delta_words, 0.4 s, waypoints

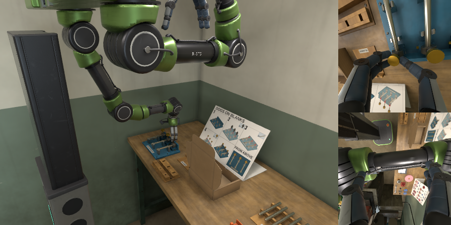R 49 11 684, 0 100 0, 80 0 60, 126, tips 0 -75 146, 12 74 147, -12 74 147. L 26 701 1224, 3 97 -25, -16 25 95, 16, tips 0 18 145, 12 -16 146, -12 -15 146. Base. Camera 1642, 0 39 92, 100 0 0

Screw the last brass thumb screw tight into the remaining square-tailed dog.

R left 1 tipaway 0 L right 2 cw 52 tipright 1 close 15t500486494i500511496m500511496
